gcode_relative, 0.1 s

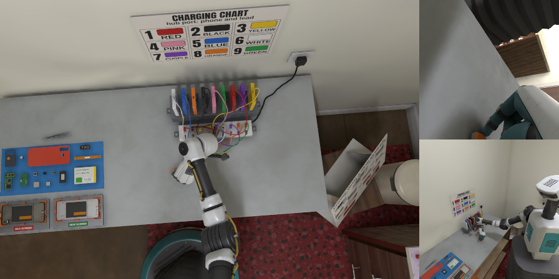R 459 -328 836, 34 32 -88, -69 73 0, 1, tips 14 35 124, 16 57 126, 6 44 66, -10 41 59, -21 41 54. Base. Camera 323 -385 2091, 14 -9 -99, -57 -82 -1

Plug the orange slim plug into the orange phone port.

G91 G1 X-2.3 Y4.7 Z0.0 A-0.6 B1.0 C-5.2 S0.0
